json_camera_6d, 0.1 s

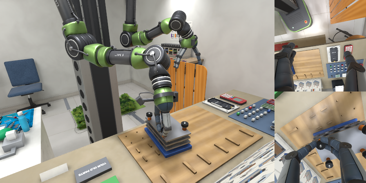R 88 128 540, 7 93 37, -11 -36 93, 12, tips 0 -16 144, 12 9 144, -12 16 146. L 284 -155 894, 7 92 38, 96 -16 22, 126, tips 0 75 145, 12 -74 147, -12 -74 147. Base. Camera 429, -7 -93 -37
{"right": {"position": [0.088, 0.128, 0.540], "rotation": [-0.992, 0.103, -0.075, -0.108, -0.361, 0.926], "gripper": 0.012, "thumb": [0.000, -0.016, 0.144], "index": [0.012, 0.009, 0.144], "middle": [-0.012, 0.016, 0.146]}, "left": {"position": [0.284, -0.155, 0.894], "rotation": [-0.261, -0.347, 0.901, 0.963, -0.162, 0.217], "gripper": 0.126, "thumb": [0.000, 0.075, 0.145], "index": [0.012, -0.074, 0.147], "middle": [-0.012, -0.074, 0.147]}, "base": [0.000, 0.000, 0.000]}

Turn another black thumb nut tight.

{"right": {"position": [0.092, 0.126, 0.542], "rotation": [-0.985, 0.012, 0.169, 0.153, -0.371, 0.916], "gripper": 0.000, "thumb": [0.000, 0.008, 0.131], "index": [0.012, -0.002, 0.139], "middle": [-0.012, -0.006, 0.136]}, "left": {"position": [0.285, -0.155, 0.895], "rotation": [-0.261, -0.346, 0.901, 0.963, -0.160, 0.217], "gripper": 0.126, "thumb": [0.000, 0.075, 0.145], "index": [0.012, -0.074, 0.147], "middle": [-0.012, -0.074, 0.147]}, "base": [0.000, 0.000, 0.000]}
